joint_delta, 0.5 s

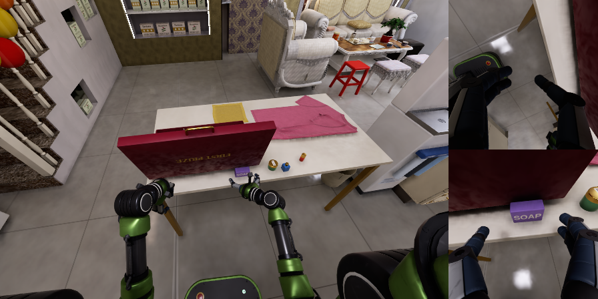R joints 2 -11 105 56 -55 47, 574 -154 74, 84 2 -54, 3 -100 0, 116, tips 0 -67 145, 12 66 147, -12 66 147. L joints 0 -11 138 16 -79 158, 445 190 173, 17 0 -99, 89 -42 15, 37, tips 0 28 145, 12 -26 147, -12 -27 146. Torso joints 644. Base. Head -6 49. Camera 110 -8 847, 66 -7 -75, -10 -100 0

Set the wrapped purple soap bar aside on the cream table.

R521563408529491451501t500500500i500500500m500500500 L500500500500500500501t500500500i500500500m500500500 B500500500
